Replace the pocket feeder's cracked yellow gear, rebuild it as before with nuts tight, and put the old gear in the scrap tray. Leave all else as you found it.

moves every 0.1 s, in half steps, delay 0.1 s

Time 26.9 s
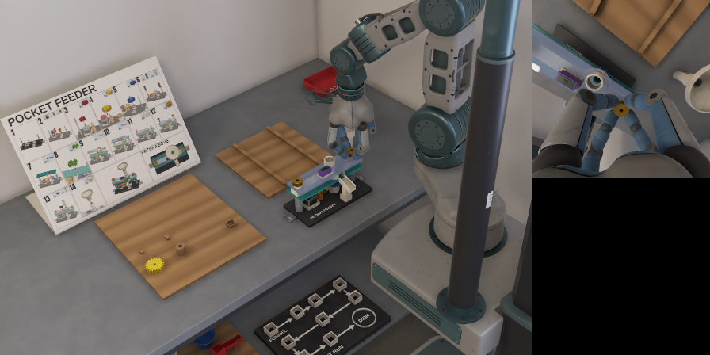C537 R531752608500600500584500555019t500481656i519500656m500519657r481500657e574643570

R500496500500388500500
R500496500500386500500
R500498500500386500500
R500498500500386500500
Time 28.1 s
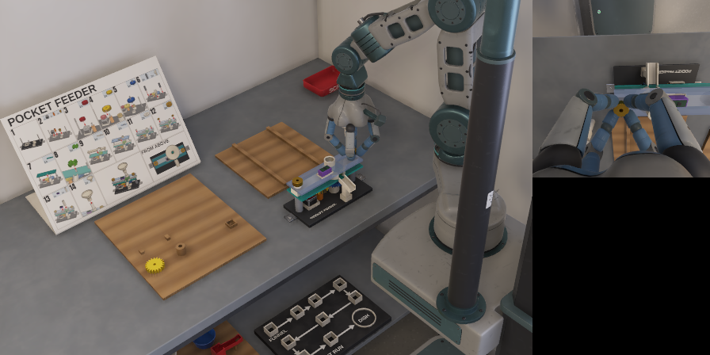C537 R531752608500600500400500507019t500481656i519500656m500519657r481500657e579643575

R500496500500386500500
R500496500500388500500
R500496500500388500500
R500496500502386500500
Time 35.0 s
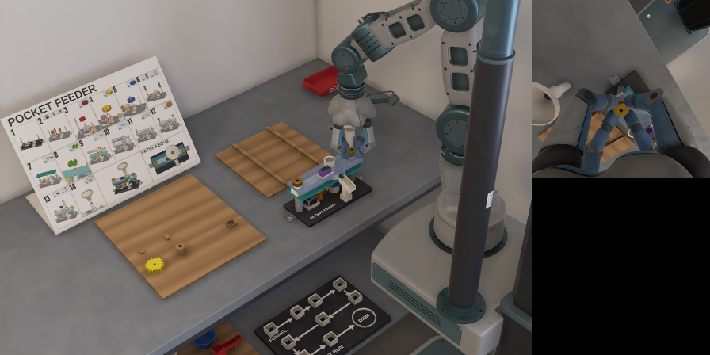C537 R531751608500600500435500424020t500481656i519500656m500519657r481500657e580644576

R500496500500388500500t500508496i486500493m500485493r514500493
R500496500500388500500t500503499i495500498m500495498r505500498
R500496500500394502500t500499500i501500500m500501500r499500500
R500498500500432502500t500497500i503500500m500503500r497500500
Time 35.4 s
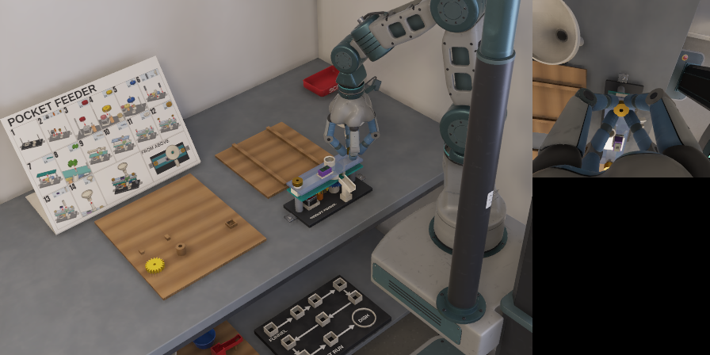C537 R531751608500600499513499401020t500481656i520500657m500520657r480500657e580644576

Rt500497500i503500500m500503500r497500500
R500498498502496500500m500502499
Rt500499500
Rt500498500i502500500m500502500r498500500
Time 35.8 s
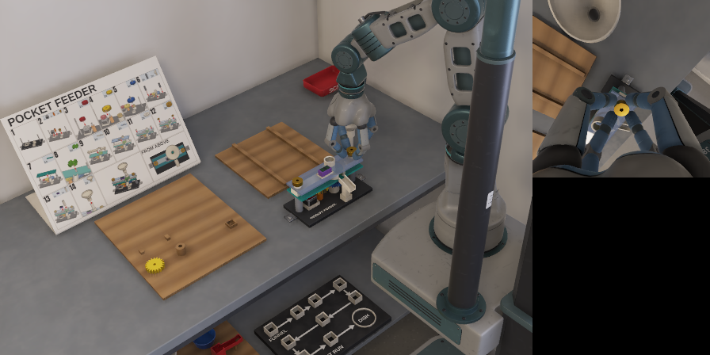C537 R531751608500600500542500409027t500477657i523500657m500523657r477500657e581644576

R500502500500526500500i502500500r497500500
R500500502500570500500t500497501m500502501
R500500500500602500500i502500501
R500500500498612500500
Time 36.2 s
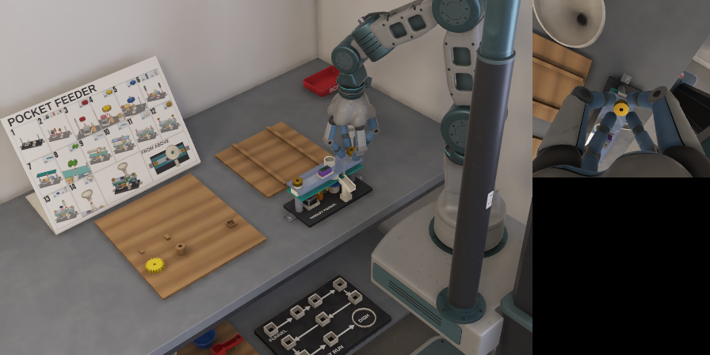C537 R531751608500600500529500404030t500475657i525500657m500525657r475500657e581644576

R500500500498612500500m500501500e501502504
R500500500500612500500
R502500500500614500500
R500500500500614500500
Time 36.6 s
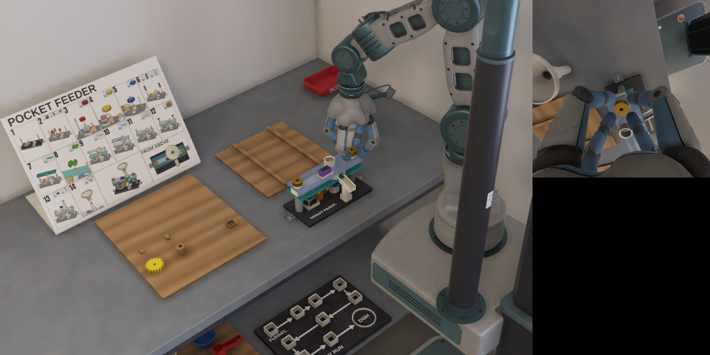C537 R531751608500600500442500419033t500474657i526500658m500526657r474500657e581644576

R500500500500614500500
R500500500500612500500
R500500500498612500500
R500500500498612500500
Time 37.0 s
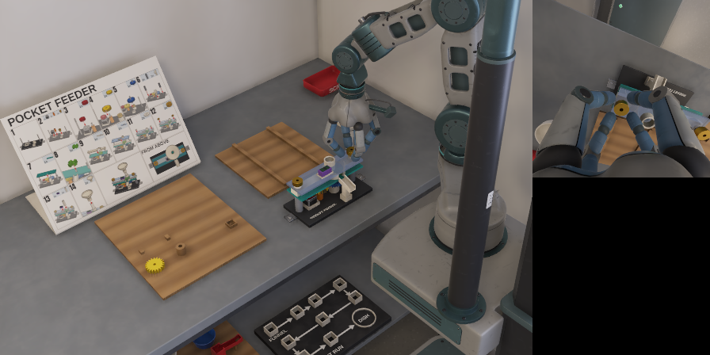C537 R531751608500600501402500479033t500474657i526500658m500526657r474500657e580643575

R500500500500614500500
R500500500500614500500
R500500500500612500500e498500500
R500500500500612500500
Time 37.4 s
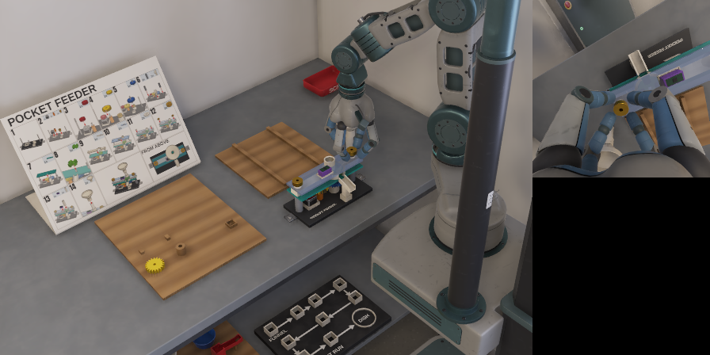C537 R531751608500600500425499566033t500474657i526500658m500526657r474500657e579643574

R502498500500614500500
R498500498500614500500
R500500500500612500500
R500500500500612500500
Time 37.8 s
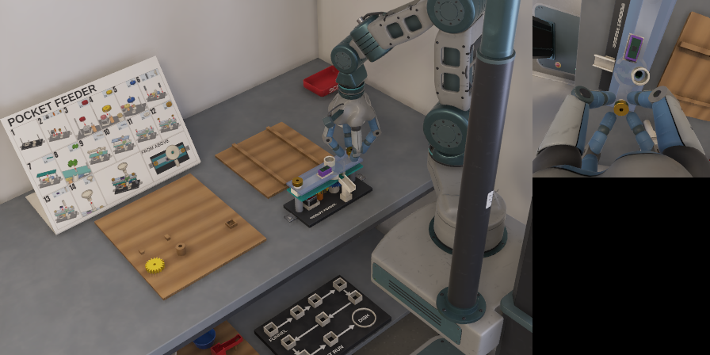C537 R531751608500600500499500600033t500474657i526500658m500526657r474500657e578643573

R500500500500612500500
R500500500500612500500
R500500500500614500500e496500493
R500498500500614500500
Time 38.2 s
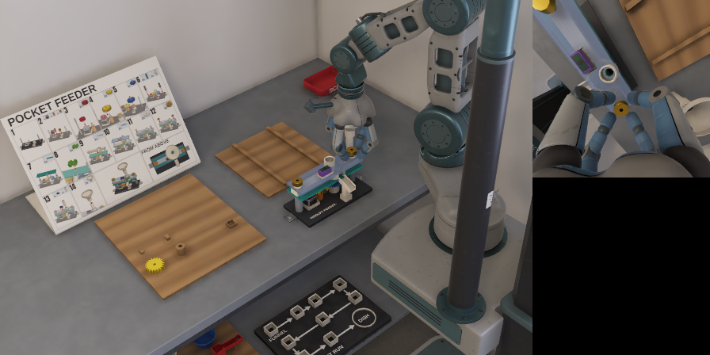C537 R531751608501600500572500569033t500474657i526500658m500526657r474500657e576643571

R500500500500612500500t500505500i494500499m500495500r504500500
R500500500500612500500
R500500500502588500500t500505500i495500500r504500500
R500500500502544500500t500505500i496500500m500495500r504500500
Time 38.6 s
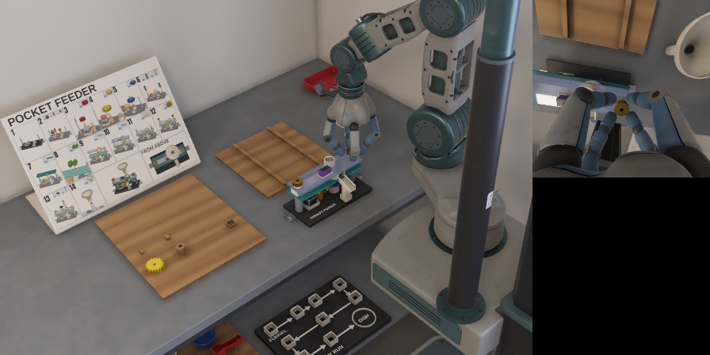C537 R531751608500600499600500493027t500477657i523500657m500523657r476500657e574643569

R500500500500512500500t500502500i501500500m500495500r504500500
Rt500499500i501500500m500500499r501500501
Rt500506497i491500496m500492496r507500497
R500500500500492500500t500511495i485500493m500486493r513500493
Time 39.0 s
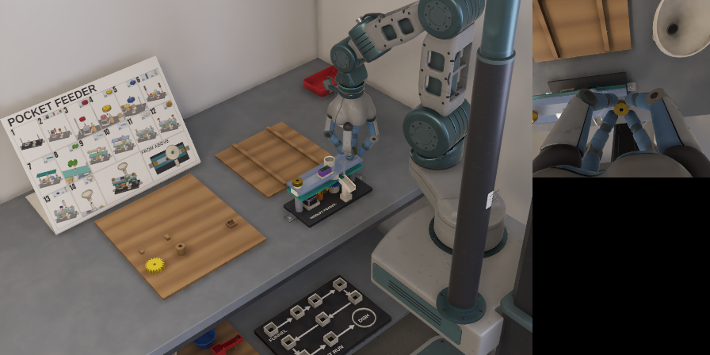C537 R531751608500600500596500473024t500479658i522500658m500521658r479500658e574643568

R500500500500454500500t500511495i484500493m500485493r514500493
R500500500500412500500m500485493
R500500500500390500500t500510495i485500493m500484492r514500493
R500498500500386500500t500512494i483500491m500482491r516500491
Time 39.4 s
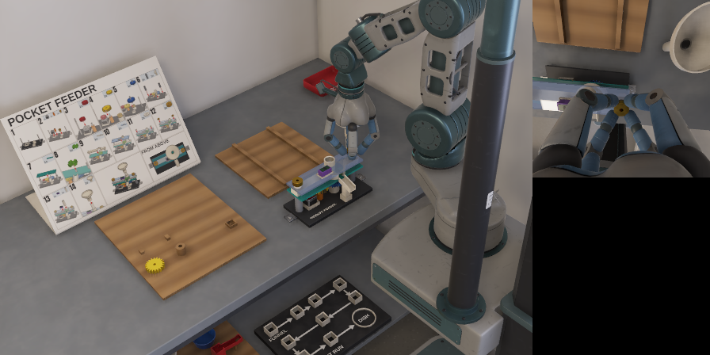C537 R531751608500600500600500505021t500481657i520500657m500520657r480500657e574643569

R502498500500386500500t500513494i481500490m500480490r518500490
R502500500500386500500t500513493i480500489m500479489r519500489e515500515
R500498500500388500500
R500498500498388500500i480500490
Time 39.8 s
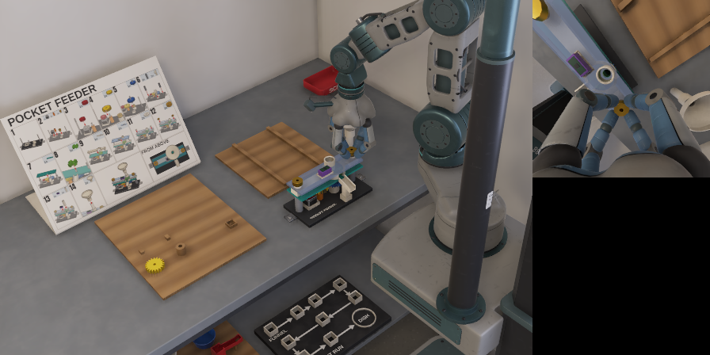C537 R531751608500600500571499571020t500481657i519500657m500520657r480500657e577643572

R500498500498388500500
R500498502500386500500
R500498500500386500500
R500498500500386500500
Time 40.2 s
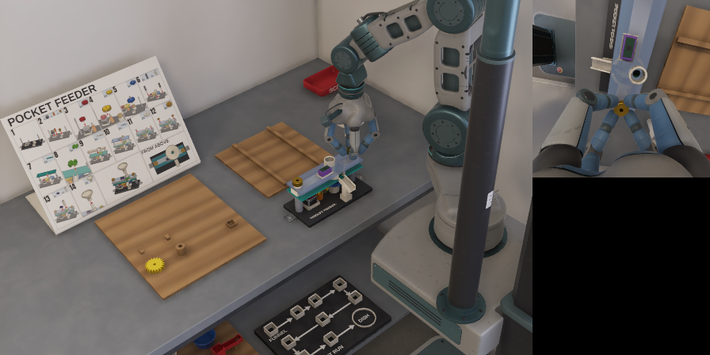C537 R531751607500600500496500600020t500481657i519500657m500520657r480500657e578643573

R500498500500386500500
R500498502500388500500
R500498500500388500500
R500498500500388500500
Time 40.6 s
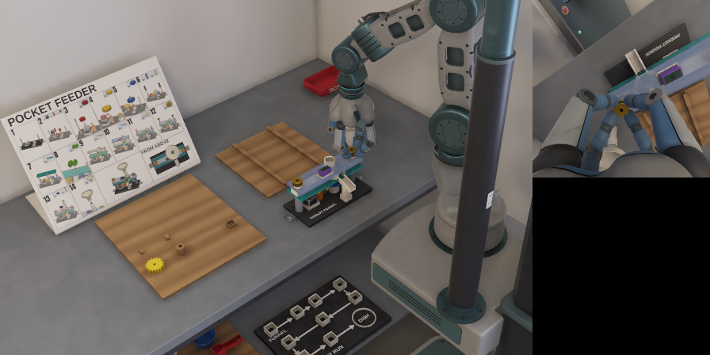C537 R531751608500600500417500555020t500481657i519500657m500520657r480500656e580643574

R498498500500386500500
R498498500500386500500
R498498500500386500500
R498498500502386500500
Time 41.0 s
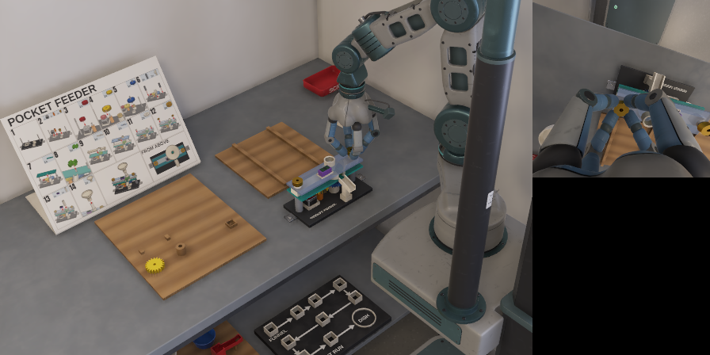C537 R531751608500600500401499486020t500481657i519500657m500520657r480500656e580644575

R500498500502388500500
R500498500500388500500
R500498500500386500500
R500498498500386500500t500510496i485500493m500484492r515500493
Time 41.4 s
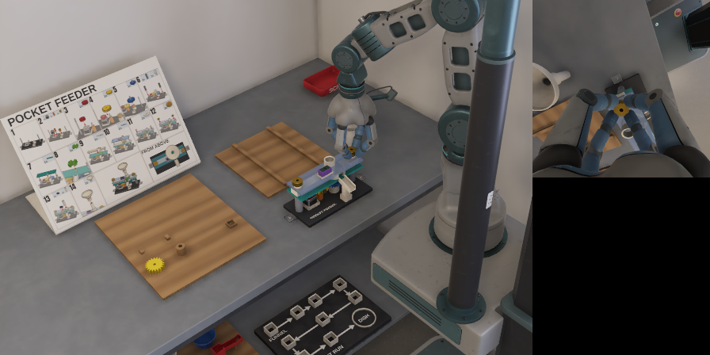C537 R531751608500600500452500412020t500481657i519500657m500520657r480500656e581644576

R500498498500388500500t500503499i495500498m500495498r505500498
R500498498500394500500t500499500i501500500m500501500r499500500
R500498500500432502500t500497500i503500500m500503500r497500500
Rt500496499i504500499m500504499r496500499
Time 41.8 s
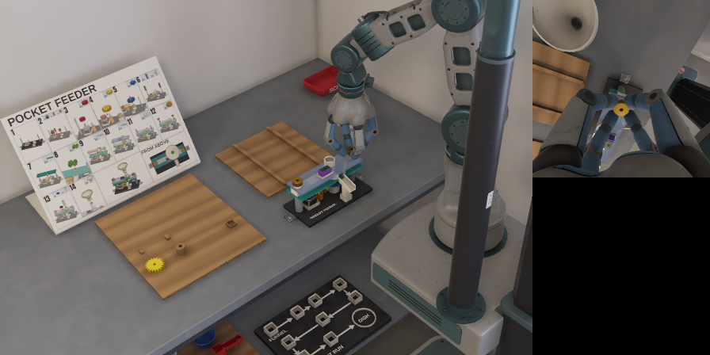C537 R531751608500600499531499405022t500480657i521500658m500521657r479500657e581644576

R500500500500496500500
Ri503500500m500503500r498500500
Rt500498501r498500501
R502500500500526500500t500498501i502500501
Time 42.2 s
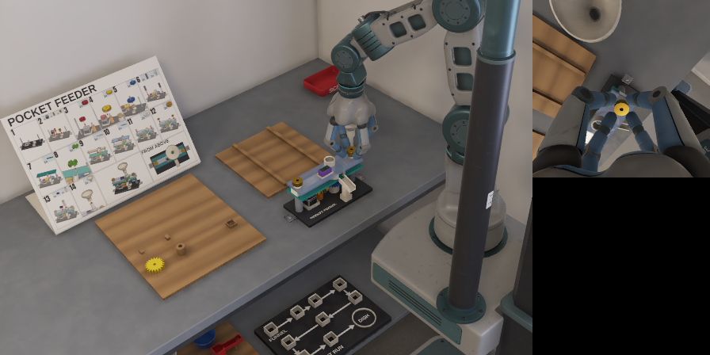C537 R531750608500600499542499409030t500476656i524500657m500525657r476500656e581644576

R502500500500570500500m500501501
R500500500500602500500
R498500500500612500500r499500500
R500500500500612500500e502500502
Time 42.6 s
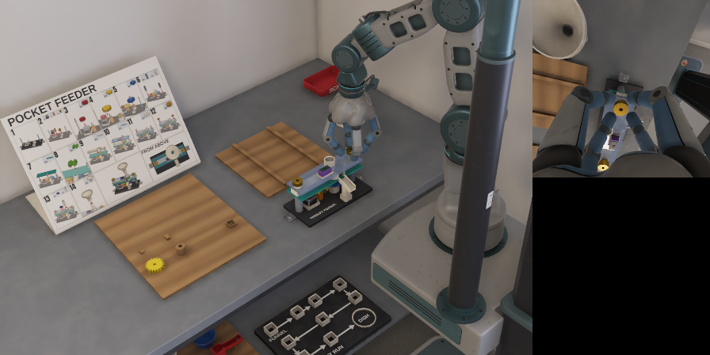C537 R531750608500600500500500400033t500474657i526500658m500526658r474500657e581644576

R500500500500614500500
R502500500500614500500
R498500500500614500500
R498500500500612500500
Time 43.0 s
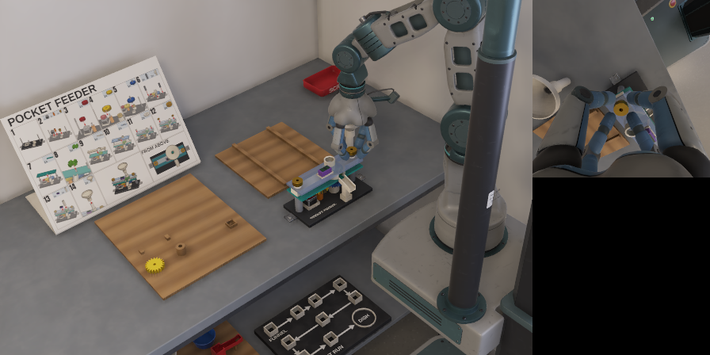C537 R531750608499600500426500433033t500474657i526500658m500526658r474500657e581644576

R500500500500612500500
R500500500500614500500
R500500500498614500500
R500500500498612500500
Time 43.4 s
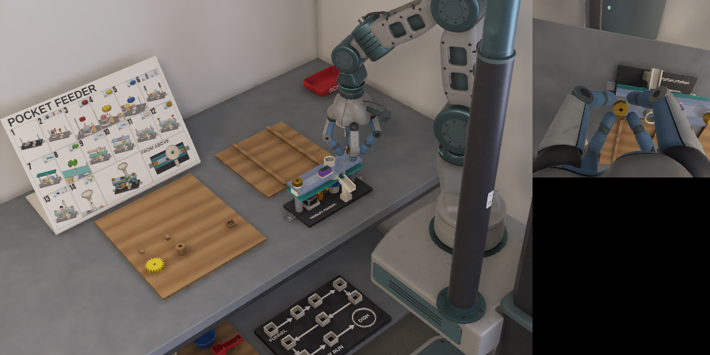C537 R531751608500600501400500510033t500474657i526500658m500526658r474500657e580643575

R502500500500612500500
R500500500500612500500e500500498
R500498500500614500500
R502500500500614500500
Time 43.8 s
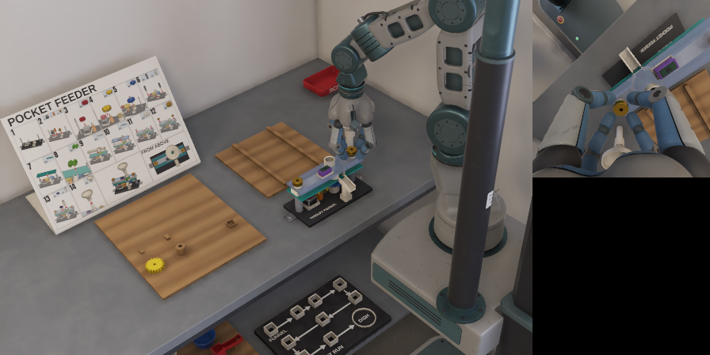C537 R531751608500600501432499573033t500474657i526500658m500526658r474500657e579643574

R500500500500612500500
R500500500500612500500
R500500500500612500500
R500500500500612500500
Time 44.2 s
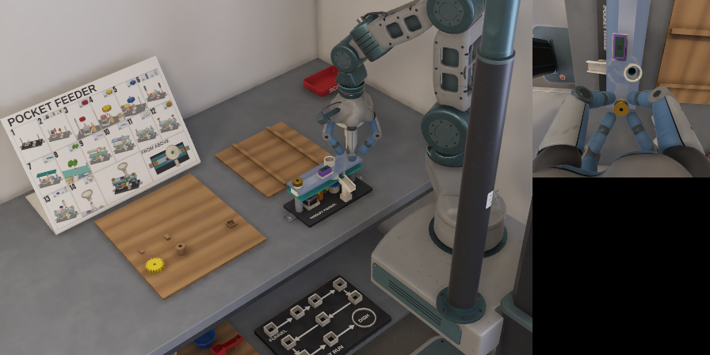C537 R531750608500600500519500598033t500474657i526500658m500526658r474500657e578643573

R498500500500614500500e495500495
R500500500500614500500
R502500500500612500500
R500500498500612500500t500505500i495500500m500494500r504500500
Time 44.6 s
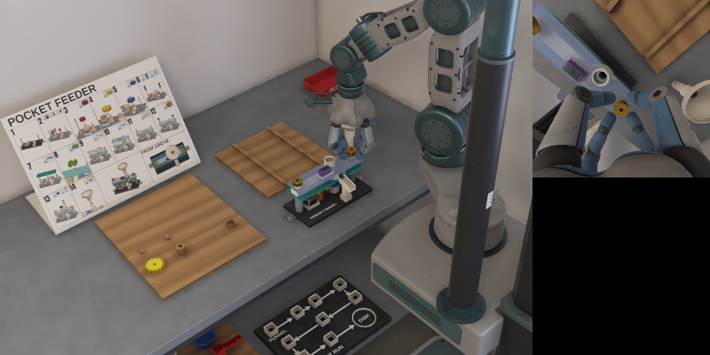C537 R531751608500600500585500552033t500474657i526500658m500526658r474500657e576643571

R498500500500614500500
R500500500500588500500t500505500i494500500m500494500r504500500
R500498500502544500500t500505500i495500500m500495500r504500500
Rm500499499r504500500
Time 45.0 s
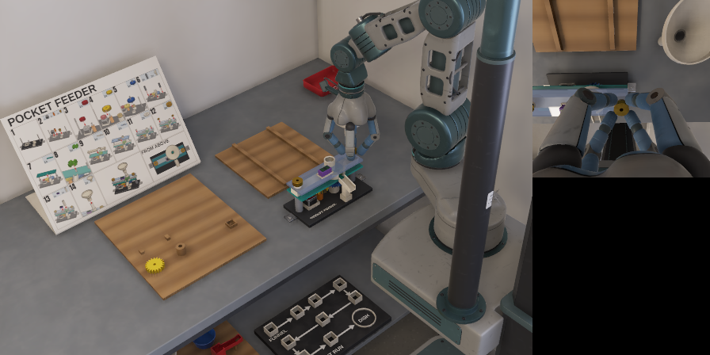C537 R531751608500600499598500478023t500479657i521500658m500521658r477500657e574643568

R500500500t500499500i500500499m500499499r504500500
Rt500504498i493500497m500492497r504500498
R500500500500492500500t500509495i485500493m500484493r511500494
R500500500500454500500t500511495i483500492m500482492r513500493
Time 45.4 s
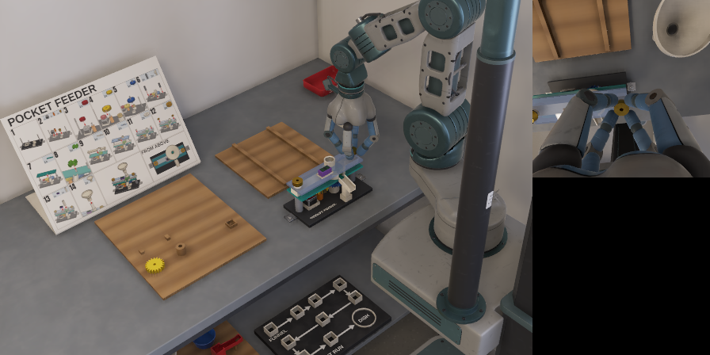C537 R531750608500600500596500473022t500480658i521500658m500521658r480500657e574643568

R500500500500414500500
R500498500500394500500i484500491m500483491r513500493e516500517
R500498500500392500500t500511494i482500490m500481490r515500492
R500498500498390500500t500513494i480500489m500479489r517500491
